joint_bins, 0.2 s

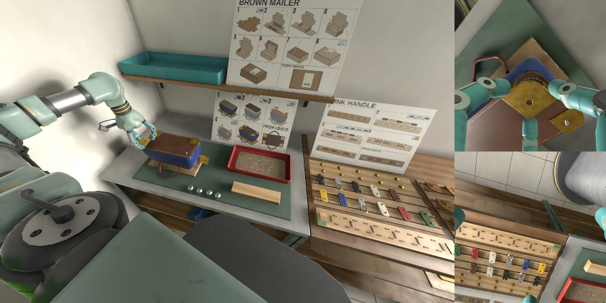R joints 112 72 -81 126 -120 140 95, 329 -347 1118, 0 0 -100, 0 100 0, 142, tips 0 -82 147, 71 41 147, -71 41 147. L joints 73 97 -74 98 125 -101 -56, 331 597 965, 8 -4 -100, -3 100 -5, 48, tips 0 31 146, 27 -16 146, -28 -17 146. Torso joints 371. Base. Camera 93 42 1406, 60 35 -72, 50 -86 0

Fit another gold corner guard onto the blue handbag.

128 128 128 128 128 128 128 255 128 128 128 128 128 128 128 128 128 126 128 125 128 125 134 125 59 128 128 128 128 128 128 128 128 128 128 128 128 128
